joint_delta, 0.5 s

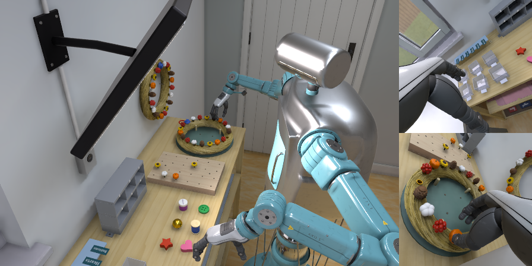R joints -1 56 25 62 88 -79 -78, 342 -605 68, 0 -1 -100, 79 61 0, 33, tips 16 23 124, 25 70 125, 5 72 125. L joints -62 65 77 135 76 -69 22, 323 441 273, 0 0 -100, -100 0 0, 96, tips 15 12 123, 21 -106 124, 4 -106 125. Torso joints 383. Base. Camera 333 990 1026, 6 -83 -56, -100 -7 -1

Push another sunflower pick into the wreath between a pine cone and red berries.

R412446482823405592813501t500499500i500501500m501499500 L500500501500501499500500 T499 B500500500
